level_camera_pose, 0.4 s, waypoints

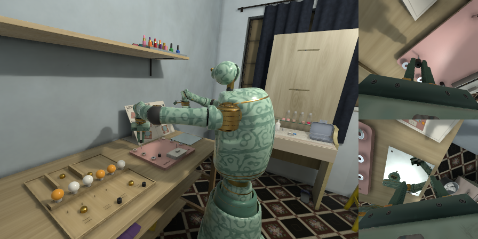R 59 356 1338, 0 100 1, 0 -1 100, 61. L -227 420 1007, 1 100 0, 100 -1 6, 17. Base. Camera 500, 1 26 97, 100 -5 0
R515589584500600501500499600061 L443605502501600500600499506017 B500500500

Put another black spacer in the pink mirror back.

L443608502500600500600500506010
